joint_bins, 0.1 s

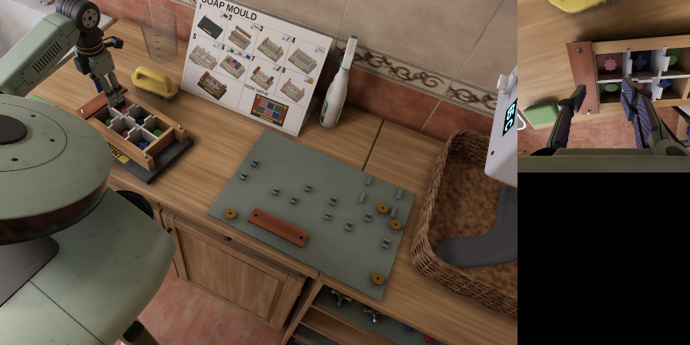R joints -105 109 72 98 68 104 8, 515 375 127, 0 0 -100, -10 -99 0, 58. Torso joints 602. Base. Camera 71 -371 911, 50 27 -82, 56 -82 7

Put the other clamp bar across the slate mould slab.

128 128 122 142 123 127 125 124 128 128 128 128
